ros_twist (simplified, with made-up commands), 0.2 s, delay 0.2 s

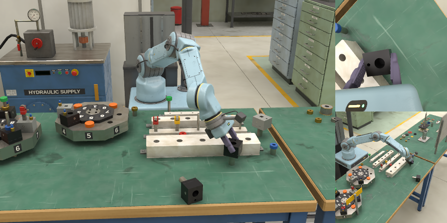R 774 253 73, 27 51 -82, 89 -46 1, 53. Base. Camera 1801 0 655, -92 4 -40, 5 100 0

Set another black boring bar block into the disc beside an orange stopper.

twist: {linear: {x: -0.010, y: -0.016, z: 0.090}, angular: {x: -0.06, y: 0.03, z: -0.08}}
gripper: {position: 0.040}
cmd_vel: {linear: {x: 0.000, y: 0.000}, angular: {z: 0.00}}
